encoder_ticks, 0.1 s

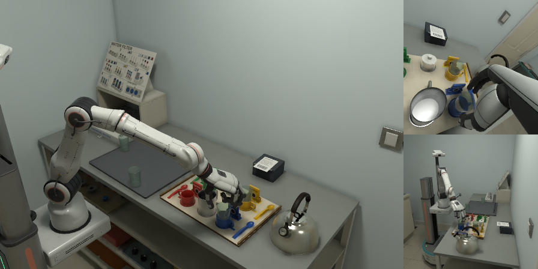R joints 57 16 100 15 35 -43, 464 -502 121, 2 2 -100, 77 -64 0, 72, tips 21 19 177, 34 113 178, 9 114 178, -14 57 93, -31 56 83. Torso joints 459. Base. Camera -514 -1250 1113, 66 58 -48, 66 -75 -1
2700,2231,3187,2217,2451,1557,72,21,19,177,34,113,178,9,114,178,-14,57,93,-31,56,83,459,0,0,2048

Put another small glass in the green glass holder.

2698,2219,3174,2192,2479,1571,73,22,19,177,34,113,178,9,113,178,-14,57,93,-30,56,84,459,0,0,2048
